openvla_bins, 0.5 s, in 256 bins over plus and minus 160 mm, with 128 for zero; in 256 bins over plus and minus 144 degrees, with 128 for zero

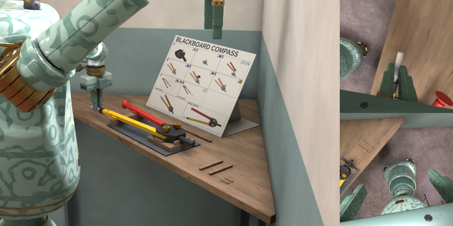R 98 -193 1178, -1 94 34, 8 34 -94, 110. L -265 -25 1886, -1 94 34, 72 -23 66, 9. Base. Camera 662, 0 -94 -34

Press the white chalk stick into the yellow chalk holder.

128 128 128 128 128 128 255 131 129 125 128 128 128 1 128 128 128
